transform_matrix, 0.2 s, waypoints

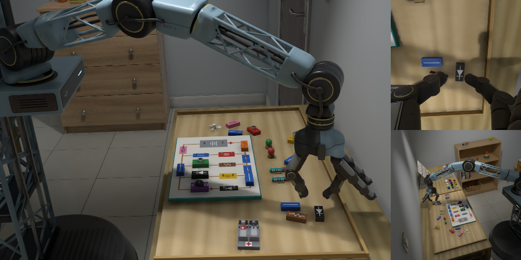R 858 -452 80, 0 0 -100, 99 -17 0, 33, tips 0 -29 176, 30 125 157, 0 27 178, -30 122 159. Base. Camera 578 -1379 708, -1 90 -43, 100 -2 -6
matrix: 0.169 0.986 0.002 0.858 0.986 -0.169 0.002 -0.452 0.003 0.002 -1.000 0.080; gripper: 0.033; thumb: 0.000 -0.029 0.176; index: 0.030 0.125 0.157; middle: 0.000 0.027 0.178; ring: -0.030 0.122 0.159
base: 0.000 0.000 0.000

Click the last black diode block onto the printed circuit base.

matrix: 0.175 0.985 0.002 0.867 0.985 -0.175 -0.001 -0.463 -0.001 0.002 -1.000 0.063; thumb: 0.000 -0.030 0.176; index: 0.030 0.124 0.157; ring: -0.030 0.126 0.156
